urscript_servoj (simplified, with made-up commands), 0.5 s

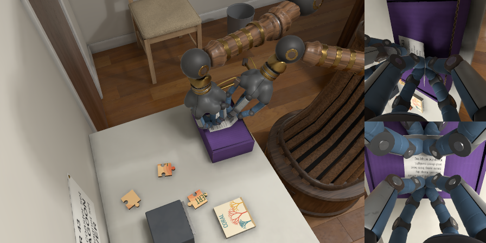R joints -30 34 19 59 -7 -101 -28, 685 -2 91, -17 1 -99, 73 68 -12, 7, tips 0 -14 179, 14 0 179, 1 13 179, -13 0 179. L joints 8 -5 -38 103 -20 -67 74, 602 -2 96, 58 -3 -81, -61 -68 -41, 1, tips 0 9 177, 11 0 177, 1 -11 177, -9 -1 178. Torso joints 576. Base. Camera 935 551 902, -15 -58 -80, -94 34 -6
right: servoj([-0.5238, 0.5866, 0.3262, 1.0335, -0.1303, -1.7552, -0.4921])
right: rq_move(246)
right: set_thumb([0.000, -0.014, 0.179])
right: set_index([0.014, 0.000, 0.179])
right: set_middle([0.001, 0.013, 0.179])
right: set_ring([-0.013, 0.000, 0.179])
left: servoj([0.1376, -0.0867, -0.6714, 1.7934, -0.3479, -1.1738, 1.2990])
left: rq_move(254)
left: set_thumb([0.000, 0.009, 0.177])
left: set_index([0.011, 0.000, 0.177])
left: set_middle([0.001, -0.011, 0.177])
left: set_ring([-0.009, -0.001, 0.178])
set_torso([0.576])
set_base([0.000, 0.000, 0.0000])

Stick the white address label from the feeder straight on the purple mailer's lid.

right: servoj([-0.5192, 0.5873, 0.3243, 1.0150, -0.1247, -1.7375, -0.4890])
right: rq_move(244)
right: set_thumb([0.000, -0.013, 0.179])
right: set_middle([-0.001, 0.015, 0.179])
right: set_ring([-0.014, 0.001, 0.179])
left: servoj([0.1383, -0.0843, -0.6712, 1.7917, -0.3428, -1.1769, 1.2977])
left: rq_move(250)
left: set_thumb([0.000, 0.012, 0.177])
left: set_index([0.012, -0.001, 0.177])
left: set_middle([0.001, -0.012, 0.177])
left: set_ring([-0.011, -0.001, 0.178])
set_base([0.000, 0.000, -0.0001])
